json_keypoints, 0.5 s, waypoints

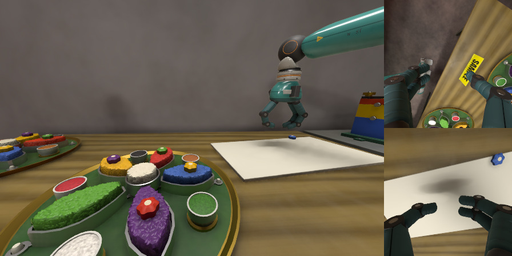R 510 -416 69, 0 1 -100, -24 -97 -1, 36, tips 0 -27 129, 12 26 130, -12 26 131. L 304 442 153, 0 1 -100, 99 17 0, 70, tips 0 44 145, 12 -43 146, -12 -43 147. Base. Camera 187 -25 169, 94 -26 -23, -26 -96 0
{"right": {"points": [510.0, -417.1, 189.2, 517.1, -389.0, 69.5, 503.5, -443.2, 69.0], "thumb": [0.0, -27.2, 129.0], "index": [11.5, 26.0, 130.2], "middle": [-11.5, 25.5, 131.0]}, "left": {"points": [304.3, 441.6, 273.4, 348.3, 450.1, 153.4, 260.1, 434.7, 153.4], "thumb": [0.0, 43.7, 145.5], "index": [11.5, -42.7, 146.5], "middle": [-11.5, -43.0, 146.9]}, "base": [0.0, 0.0, 0.000]}

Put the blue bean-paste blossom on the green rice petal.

{"right": {"points": [549.5, -532.9, 172.0, 556.3, -504.1, 52.4, 545.2, -558.5, 51.5], "thumb": [0.0, -27.1, 129.0], "index": [11.5, 26.1, 130.2], "middle": [-11.5, 25.6, 130.9]}, "left": {"points": [304.5, 441.6, 273.0, 348.5, 450.1, 153.0, 260.0, 434.7, 153.1], "thumb": [0.0, 43.7, 145.4], "middle": [-11.5, -43.7, 146.8]}}
